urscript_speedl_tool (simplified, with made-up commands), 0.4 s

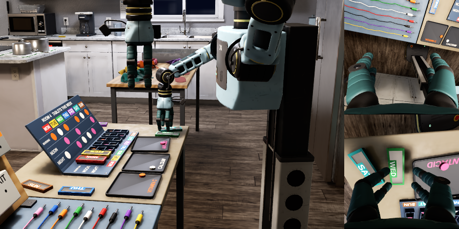R -33 522 1724, 0 100 0, -19 0 -98, 45, tips 19 -31 131, 19 30 131, -19 30 131, -19 -30 131. L -76 172 964, 0 100 0, -4 0 100, 112, tips 19 66 131, 19 -66 131, -19 -66 131, -19 66 131. Base. Camera 572, 0 26 96, 100 1 0

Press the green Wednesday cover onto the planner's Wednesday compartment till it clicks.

right: speedl(in_tool([0.008, -0.013, 0.007, 0.00, 0.00, 0.00]), a=5)
right: rq_move(153)
right: set_thumb([0.000, 0.000, 0.000])
right: set_index([0.000, 0.000, 0.000])
right: set_middle([0.000, 0.000, 0.000])
right: set_ring([0.000, 0.000, 0.000])
left: speedl(in_tool([0.001, 0.000, 0.000, 0.00, 0.00, 0.00]), a=5)
left: rq_move(0)
left: set_thumb([0.000, 0.000, 0.000])
left: set_index([0.000, 0.000, 0.000])
left: set_middle([0.000, 0.000, 0.000])
left: set_ring([0.000, 0.000, 0.000])
set_base([0.000, 0.000, 0.000])
